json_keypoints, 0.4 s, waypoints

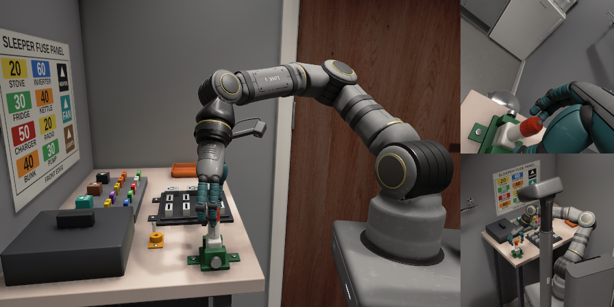R 412 148 965, 0 -1 -100, 4 100 -1, 42, tips 13 12 105, 20 66 105, 5 67 105. Base. Camera 314 629 1188, 14 -96 -24, -99 -15 2
{"arm": {"points": [412.1, 149.3, 1084.8, 410.5, 117.0, 965.2, 413.1, 178.9, 964.5], "thumb": [12.9, 11.9, 104.6], "index": [19.7, 66.2, 105.1], "middle": [5.4, 66.7, 104.7]}, "base": [0.0, 0.0, 0.000]}

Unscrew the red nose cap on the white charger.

{"arm": {"points": [410.3, 150.5, 1084.3, 395.7, 123.2, 964.3, 425.6, 177.3, 964.3], "thumb": [12.5, 11.8, 104.0], "index": [19.7, 66.4, 105.1], "middle": [5.4, 66.9, 104.8]}}
